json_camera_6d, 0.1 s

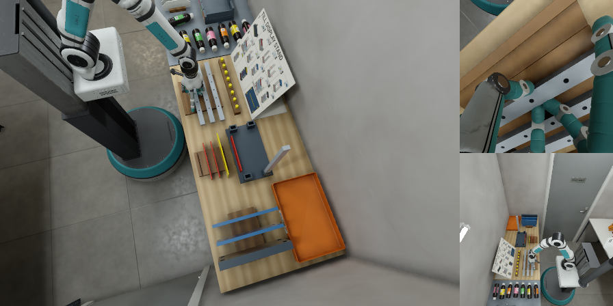R -181 -314 1149, -3 31 95, 96 -24 11, 19, tips 0 -18 145, 97 -32 141, 8 15 145, -8 15 145, -100 -32 140. Base. Camera 1026, 3 -31 -95
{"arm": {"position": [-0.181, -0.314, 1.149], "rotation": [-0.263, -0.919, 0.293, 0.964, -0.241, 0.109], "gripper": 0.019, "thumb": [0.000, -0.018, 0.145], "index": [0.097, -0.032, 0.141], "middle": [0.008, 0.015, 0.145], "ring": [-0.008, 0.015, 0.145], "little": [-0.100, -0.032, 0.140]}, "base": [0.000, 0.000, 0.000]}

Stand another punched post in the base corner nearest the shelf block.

{"arm": {"position": [-0.180, -0.315, 1.148], "rotation": [-0.262, -0.920, 0.293, 0.965, -0.242, 0.105], "gripper": 0.005, "thumb": [0.000, 0.006, 0.129], "index": [0.094, -0.030, 0.143], "middle": [0.001, -0.005, 0.133], "ring": [0.000, -0.006, 0.132], "little": [-0.099, -0.033, 0.140]}, "base": [0.000, 0.000, 0.000]}
